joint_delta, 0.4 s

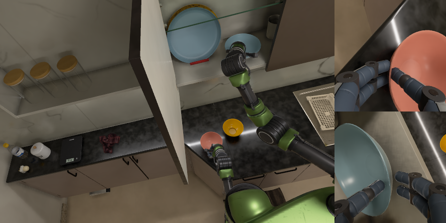R joints -37 79 66 -59 -87 -151, 735 57 666, 52 -27 -81, -74 33 -58, 15, tips 0 -17 145, 12 15 147, -12 16 147. L joints -3 -12 113 -6 -39 160, 534 250 63, 40 30 -87, 90 -33 30, 0, tips 0 7 146, 12 -7 147, -12 -8 147. Torso joints 702. Base. Camera -32 356 1474, 56 8 -83, -12 -98 -18

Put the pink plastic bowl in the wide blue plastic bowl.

R493527484495491493500t500500500i500500500m500500500 L498498567505435493500t500478487i500515492m500516491 B500500500
